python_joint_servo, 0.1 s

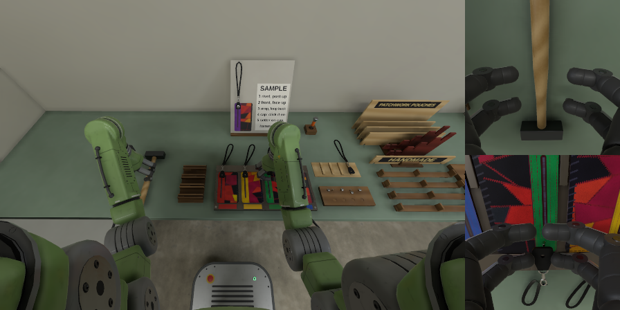R joints -7 -10 49 78 110 159 27, 474 -152 862, 0 0 -100, 1 100 0, 4, tips 18 -13 128, 18 8 127, -18 16 131, -18 -17 131. L joints 23 -9 59 67 106 163 -9, 459 362 892, -1 1 -100, 4 100 1, 45, tips 18 31 131, 18 -31 131, -18 -30 130, -18 31 130. Torso joints 695. Base. Head 0 54. Camera 106 1 1532, 58 0 -81, 0 -100 0
right.servo_j([-0.114, -0.169, 0.856, 1.354, 1.926, 2.775, 0.478])
right.gripper.move(0.004)
right.move_thumb(0.018, -0.013, 0.128)
right.move_index(0.018, 0.008, 0.127)
right.move_middle(-0.018, 0.016, 0.131)
right.move_ring(-0.018, -0.017, 0.131)
left.servo_j([0.403, -0.156, 1.032, 1.173, 1.844, 2.850, -0.164])
left.gripper.move(0.045)
left.move_thumb(0.018, 0.031, 0.131)
left.move_index(0.018, -0.031, 0.131)
left.move_middle(-0.018, -0.030, 0.130)
left.move_ring(-0.018, 0.031, 0.130)
torso.move(0.695)
base.move(0.000, 0.000, 0.000)
head.move(0.001, 0.950)

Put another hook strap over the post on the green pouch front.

right.servo_j([-0.114, -0.159, 0.830, 1.365, 1.939, 2.760, 0.492])
right.move_thumb(0.018, -0.012, 0.128)
right.move_index(0.018, 0.007, 0.127)
right.move_middle(-0.018, 0.007, 0.127)
right.move_ring(-0.018, -0.008, 0.127)
left.gripper.move(0.046)
left.move_thumb(0.018, 0.031, 0.130)
left.move_index(0.018, -0.032, 0.130)
left.move_middle(-0.018, -0.031, 0.130)
left.move_ring(-0.018, 0.032, 0.130)
